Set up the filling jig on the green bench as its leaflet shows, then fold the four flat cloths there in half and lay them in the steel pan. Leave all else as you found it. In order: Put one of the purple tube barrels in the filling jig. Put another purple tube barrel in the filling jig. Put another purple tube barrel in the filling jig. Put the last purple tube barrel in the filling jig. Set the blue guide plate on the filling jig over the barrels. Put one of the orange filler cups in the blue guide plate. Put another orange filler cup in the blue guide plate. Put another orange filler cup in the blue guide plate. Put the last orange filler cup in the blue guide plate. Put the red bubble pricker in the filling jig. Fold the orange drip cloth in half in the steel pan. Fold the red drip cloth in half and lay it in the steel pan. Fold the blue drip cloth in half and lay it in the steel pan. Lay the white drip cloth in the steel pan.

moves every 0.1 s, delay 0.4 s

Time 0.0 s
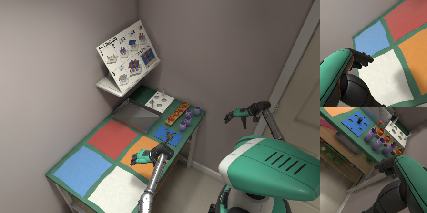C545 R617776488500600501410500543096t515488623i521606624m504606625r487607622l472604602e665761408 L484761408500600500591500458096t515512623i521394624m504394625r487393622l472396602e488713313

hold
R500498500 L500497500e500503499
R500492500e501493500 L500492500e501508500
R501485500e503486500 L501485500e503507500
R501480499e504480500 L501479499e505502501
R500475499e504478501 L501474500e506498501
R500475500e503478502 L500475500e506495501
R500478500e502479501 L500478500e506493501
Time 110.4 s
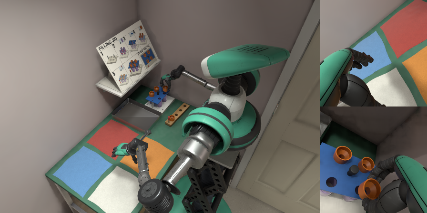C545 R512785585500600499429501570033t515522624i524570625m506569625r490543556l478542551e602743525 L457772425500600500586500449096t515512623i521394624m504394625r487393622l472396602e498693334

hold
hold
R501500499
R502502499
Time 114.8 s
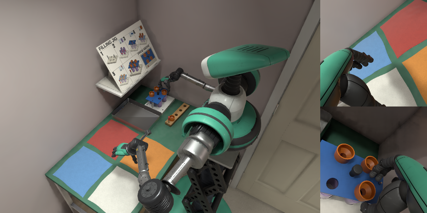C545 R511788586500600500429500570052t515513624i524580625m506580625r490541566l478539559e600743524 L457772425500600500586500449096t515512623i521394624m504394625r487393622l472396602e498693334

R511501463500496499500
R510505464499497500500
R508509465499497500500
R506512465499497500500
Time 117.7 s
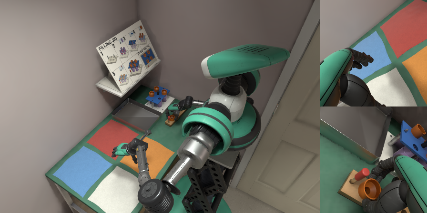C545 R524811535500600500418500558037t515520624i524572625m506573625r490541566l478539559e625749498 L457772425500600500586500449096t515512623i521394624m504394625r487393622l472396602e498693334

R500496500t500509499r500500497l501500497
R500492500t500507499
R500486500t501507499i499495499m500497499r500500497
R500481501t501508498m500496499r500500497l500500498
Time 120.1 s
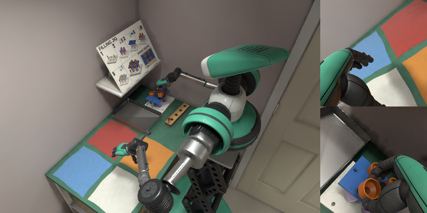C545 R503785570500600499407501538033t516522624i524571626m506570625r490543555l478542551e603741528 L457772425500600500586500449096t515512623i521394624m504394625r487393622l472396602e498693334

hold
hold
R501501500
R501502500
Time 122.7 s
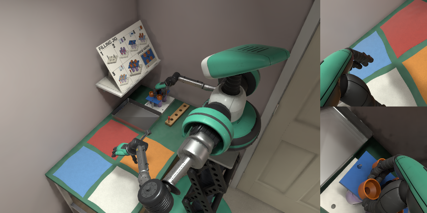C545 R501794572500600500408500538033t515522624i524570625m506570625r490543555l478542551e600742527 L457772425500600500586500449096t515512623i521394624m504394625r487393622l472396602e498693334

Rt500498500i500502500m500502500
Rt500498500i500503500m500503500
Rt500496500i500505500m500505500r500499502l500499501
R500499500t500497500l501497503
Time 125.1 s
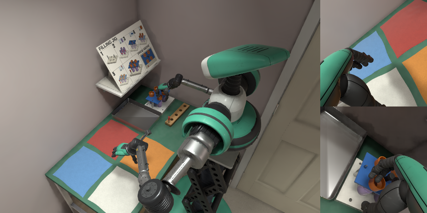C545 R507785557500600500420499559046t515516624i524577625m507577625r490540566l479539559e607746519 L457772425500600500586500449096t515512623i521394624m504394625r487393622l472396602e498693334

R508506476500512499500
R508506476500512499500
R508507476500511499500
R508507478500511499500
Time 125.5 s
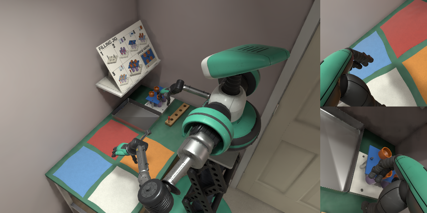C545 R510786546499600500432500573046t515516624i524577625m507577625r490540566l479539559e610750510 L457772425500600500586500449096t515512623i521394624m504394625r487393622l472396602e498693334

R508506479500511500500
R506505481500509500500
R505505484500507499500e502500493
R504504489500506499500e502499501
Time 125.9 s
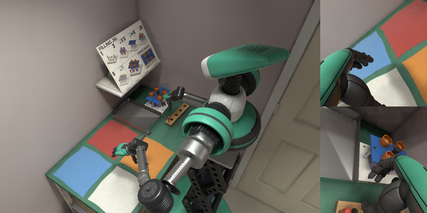C545 R514788536500600500446500584046t515516624i524577625m507577625r490540566l479539559e611752500 L457772425500600500586500449096t515512623i521394624m504394625r487393622l472396602e498693334

R503503493500504500500e502499504
R501502495500502500500e501500503
R501500498
hold
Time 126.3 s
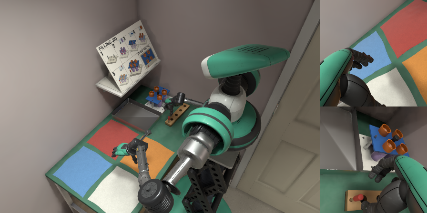C545 R517790529500600500457500590046t515516624i524577625m507577625r490540566l479539559e612753493 L457772424500600500586500449096t515512623i521394624m504394625r487393622l472396602e498693334

hold
hold
R500501501499500501500t500505500i500495500m500496500
R500502501498500503500
R501504500498500505500t500505500i500495500m500496500
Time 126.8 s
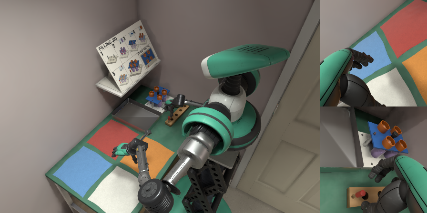C545 R517791527500600500460500592046t515516624i524577625m507577625r490540566l479539559e613753494 L457772425500600500586500449096t515512623i521394624m504394625r487393622l472396602e498693334

R502506500497500507500t500504500i499496500m500496500
R502507501497500508500i499498500m500499500
R502507501497500508500t501507498i499496499m500497499r500501498l500500499
R502507501497500508500t500501500i500499500m500500501r500500501l500500501
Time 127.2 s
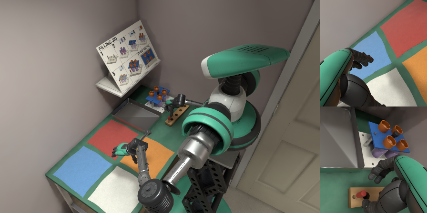C545 R517792527497600498460500592038t515520624i524573625m507573625r490540566l479539559e613753494 L457772425500600500586500449096t515512623i521394624m504394625r487393622l472396602e498693334

R502507500496500509500t500504499i500497500m500498500r500501500l501500500
R502508501497500508500t500498501i501501501m500499501r500500501l501500501
R502509501498501506500i500501500m500499500
R501512500498501505500
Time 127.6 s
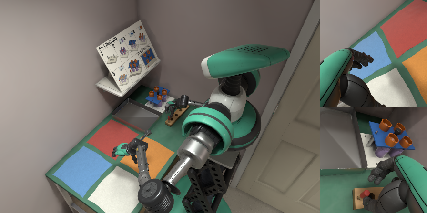C545 R518795527486599494460500591029t515526624i523569625m506570624r490540565l478539559e619752493 L457772425500600500586500449096t515512623i521394624m504394625r487393622l472396602e498693334

R500514500t500499500
R501512500499500501500
R501508500
R500503500500500501500
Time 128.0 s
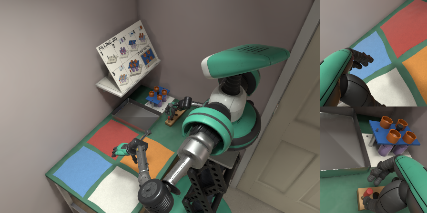C545 R518799527475596489460500592030t515524624i524569626m506569625r490540566l479539560e624750492 L457772425500600500586500449096t515512623i521394624m504394625r487393622l472396602e498693334

hold
hold
R501500500t500503500i500498500m500497500
R501500501t500505500i500495500m500495500
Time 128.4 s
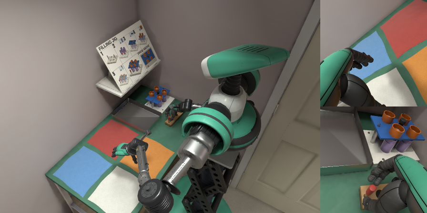C545 R518803527473596488460501592031t515524624i523569625m506569625r490540566l479539560e624750491 L457772425500600500586500449096t515512623i521394624m504394625r487393622l472396602e498693334

R501500501m500495500
Rt500504500i500495500m500495500
R501500500t500504500i500495500m500495500
Rt500504500i500495500m500495500
R500499500t500504500i500495500m500495500
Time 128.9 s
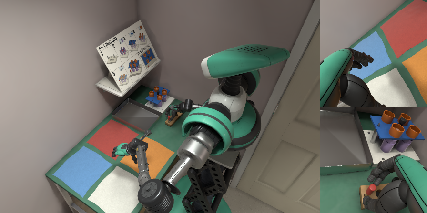C545 R518803527473595488460500592026t515526624i523567625m506567625r490540566l479539560e625750491 L457772425500600500586500449096t515512623i521394624m504394625r487393622l472396602e498693334

Rt500504500i500495500m500495500
Rt500504500i500495500m500495500
Rt499500500i500494500m500494500
Rt500503499i500498499m500498499
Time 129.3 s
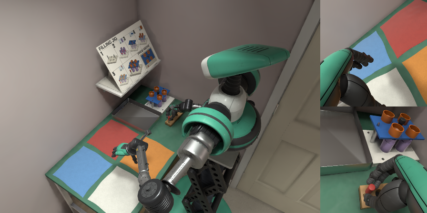C545 R518803527473596488460500592015t515531624i523561625m506561625r490540566l479539560e625750491 L457772425500600500586500449096t515512623i521394624m504394625r487393622l472396602e498693334

Rt500510497i499497498m499497498r500500498l500500498
Rt501517495i499496498m499496497r500500497
Ri499495498m499495497l501500497
Rt502514495i499493497m500492496r500500497l501500497
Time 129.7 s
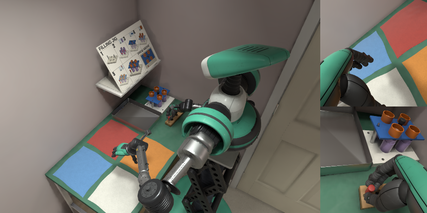C545 R518803527473595488460500592008t515533625i524556626m507556626r490540566l479539560e625750491 L457772425500600500586500449096t515512623i521394624m504394625r487393622l472396602e498693334

R500498500t502513496i498492497r500500497
R500495500l500500498
R500492500r500500497l500500498
R500491500
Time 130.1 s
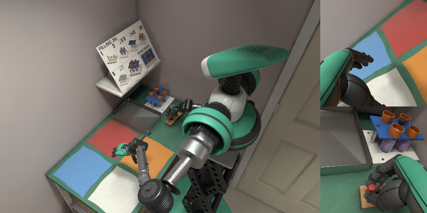C545 R518803527473596488460500592006t515536624i524557626m506556626r490540563l479539557e625750491 L457772425500600500586500449096t515512623i521394624m504394625r487393622l472396602e498693334

R500490500r500501497l500501498e502499505
R500490500
R500492500
R500494500r499501498l500501499
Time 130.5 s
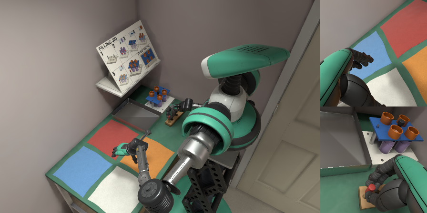C545 R518801527473596488460500592006t515535624i524556625m506556626r490540560l479539555e625750491 L457772425500600500586500449096t515512623i521394624m504394625r487393622l472396602e498693334

hold
hold
Rr500502499l500501499
hold
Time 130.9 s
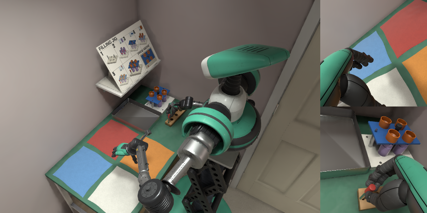C545 R518798527473595488460500592006t515536624i524557625m506556625r491541558l479540553e626750493 L457772425500600500586500449096t515512623i521394624m504394625r487393622l472396602e498693334

R500499500
R500496500
R500493500
R500491501
R500489503500502500500
R500491507500506500500
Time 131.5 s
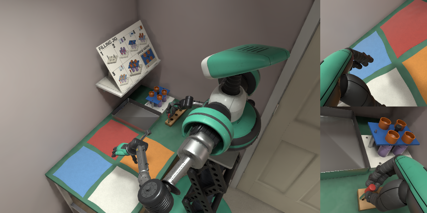C545 R518797527473595488460500592006t515536624i524557625m506556625r490543556l478542551e626750493 L457772425500600500586500449096t515512623i521394624m504394625r487393622l472396602e498693334

R500495511500509500500
R500498514500511499500
R500499516500512499500
R500499516500513500500e489502503
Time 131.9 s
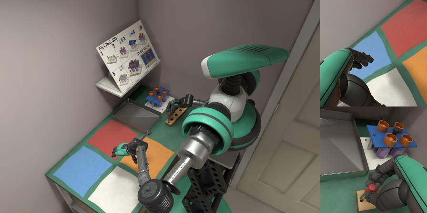C545 R518793528473596488461500592006t515536624i524557625m506556625r490543556l478542551e626750493 L457772425500600500586500449096t515512623i521394624m504394625r487393622l472396602e498693334

R500499516500513500500e491501511
R500499516500513500500e489502507
R500500516500513500500e487504501
R500499516500512499500e487502505
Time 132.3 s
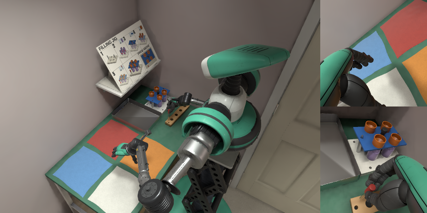C545 R518792534472596493476500597006t515536624i524557625m506556625r490543556l478542551e621752490 L457772425500600500586500449096t515512623i521394624m504394625r487393622l472396602e498693334

R499499516501512499500e488501511
R499500516501513500500e486501509
R497501516500513500500e483502505
R493502518500513500500e478501509
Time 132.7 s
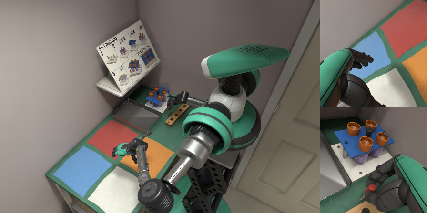C545 R518792541470595498496501600006t515536624i524557625m506556625r490543556l478542551e616752493 L457772425500600500586500449096t515512623i521394624m504394625r487393622l472396602e498693334

R488503518500513500500e476500516
R487504518500512499500e476498519
R487506517500510499500e478496518
R489507513500507500500e482496512
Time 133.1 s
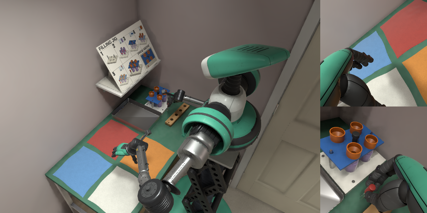C545 R517792549471596504515500599006t515536624i524557625m506556625r490543556l478542551e610753496 L457772425500600500586500449096t515512623i521394624m504394625r487393622l472396602e498693334

R492508509500504500500
R494507505
R496504503
R498502501
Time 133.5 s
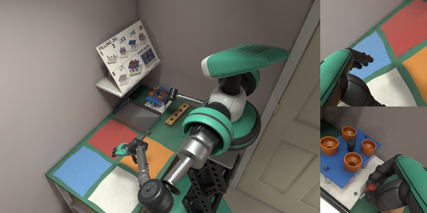C545 R512794557472596510533500595006t515536624i524556625m506556625r490543556l478542551e599752503 L457772425500600500586500449096t515512623i521394624m504394625r487393622l472396602e498693334

hold
hold
hold
R500500499
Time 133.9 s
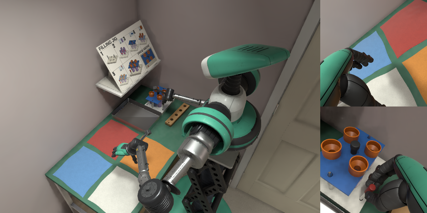C545 R509797560473596511536500593006t515536624i524556625m506556625r490543556l478542551e595752505 L457772425500600500586500449096t515512623i521394624m504394625r487393622l472396602e498693334

R499500499500501499500
R499501500500501497500
R499501500501500497500
R499501500501499497500
R499501500500500497500
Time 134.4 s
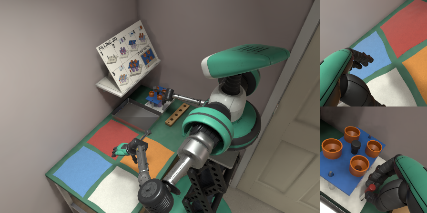C545 R509797559473596511536500593006t515536624i524556625m506556625r490543556l478542551e595752504 L457772425500600500586500449096t515512623i521394624m504394625r487393622l472396602e498693334

R499501500500500497500e496499505
R499500499e498498507
R499500500500500499500e499498505
hold
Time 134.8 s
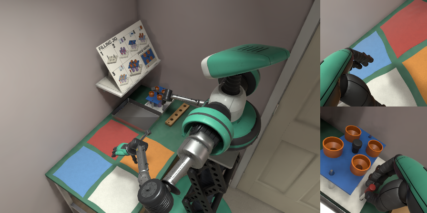C545 R508798559477597512536497593006t515536624i524556625m506556625r490543556l478542551e593751505 L457772425500600500586500449096t515512623i521394624m504394625r487393622l472396602e498693334

hold
hold
R501500500
hold
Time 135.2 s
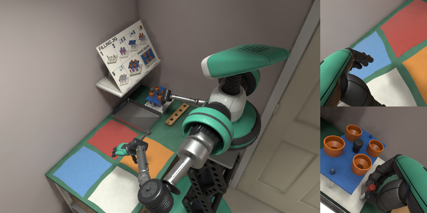C545 R508798559480597512536496593006t515536624i524556625m506556625r490543556l478542551e591751507 L457772425500600500586500449096t515512623i521394624m504394625r487393622l472396602e498693334

R501501500
R501502500
R501503500
R500503500
R500503500
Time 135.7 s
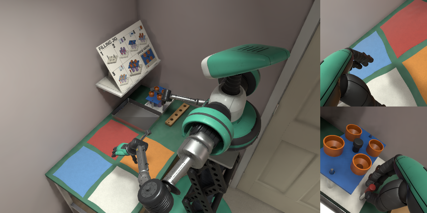C545 R508798559480597512536496593006t515536624i524556625m506556625r490543556l478542551e591751507 L457772425500600500586500449096t515512623i521394624m504394625r487393622l472396602e498693334

R500503500
R500503499t503513496i498492497
R500503499
R500502500
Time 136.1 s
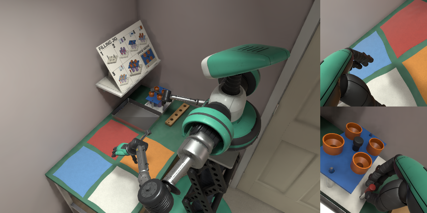C545 R508799559480597512536496593006t515536624i524556625m506556625r490543556l478542551e592751507 L457772425500600500586500449096t515512623i521394624m504394625r487393622l472396602e498693334

R500501500
hold
hold
R500501500
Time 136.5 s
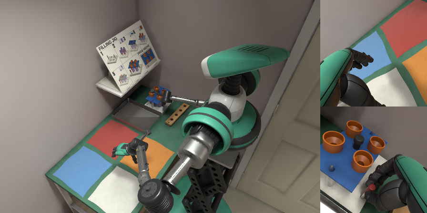C545 R508801559480597512536496593006t516535624i523557625m506555625r490543556l478542551e591751506 L457772425500600500586500449096t515512623i521394624m504394625r487393622l472396602e498693334

R500502500
R500503500
R500503500t501514495
R500503500
R500503500
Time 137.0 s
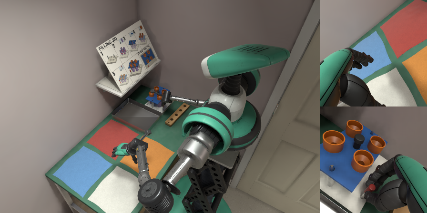C545 R508801559480597512536496593006t517535624i523557625m506555625r490543556l478542551e591751506 L457772425500600500586500449096t515512623i521394624m504394625r487393622l472396602e498693334

R500504500
hold
hold
Rt500510497i499494498m500495498
